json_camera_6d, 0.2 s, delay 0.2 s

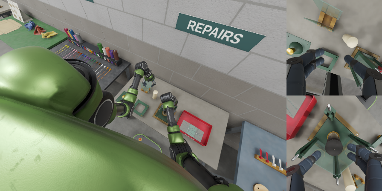R 233 116 889, -3 49 87, -98 17 -12, 60, tips 0 -40 146, 12 38 146, -12 38 147. L 54 -100 929, 0 48 88, 97 21 -12, 46, tips 0 32 145, 12 -31 146, -12 -30 146. Base. Camera 1018, 0 -48 -88
{"right": {"position": [0.233, 0.116, 0.889], "rotation": [0.206, 0.856, -0.473, -0.978, 0.166, -0.125], "gripper": 0.060, "thumb": [0.000, -0.040, 0.146], "index": [0.012, 0.038, 0.146], "middle": [-0.012, 0.038, 0.147]}, "left": {"position": [0.054, -0.100, 0.929], "rotation": [0.245, -0.852, 0.463, 0.969, 0.213, -0.121], "gripper": 0.046, "thumb": [0.000, 0.032, 0.145], "index": [0.012, -0.031, 0.146], "middle": [-0.012, -0.030, 0.146]}, "base": [0.000, 0.000, 0.000]}

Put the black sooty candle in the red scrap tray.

{"right": {"position": [0.233, 0.135, 0.923], "rotation": [0.206, 0.858, -0.470, -0.978, 0.166, -0.126], "gripper": 0.061, "thumb": [0.000, -0.039, 0.146], "index": [0.012, 0.038, 0.146], "middle": [-0.012, 0.038, 0.147]}, "left": {"position": [0.054, -0.100, 0.929], "rotation": [0.245, -0.852, 0.463, 0.969, 0.213, -0.121], "gripper": 0.045, "thumb": [0.000, 0.032, 0.145], "index": [0.012, -0.031, 0.146], "middle": [-0.012, -0.030, 0.147]}, "base": [0.000, 0.000, 0.000]}
